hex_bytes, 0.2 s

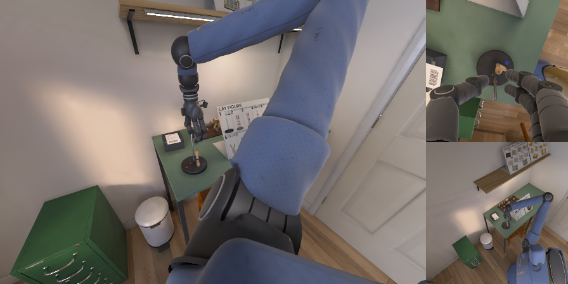R -86 345 591, 3 100 0, 63 -2 -77, 29, tips 0 -26 177, 15 25 178, -15 25 178. Base. Head -72 32. Camera 519, 0 53 85, 100 0 0

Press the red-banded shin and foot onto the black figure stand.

8467EF65781682FA2DCFE800800800800800800800800800800800800800800
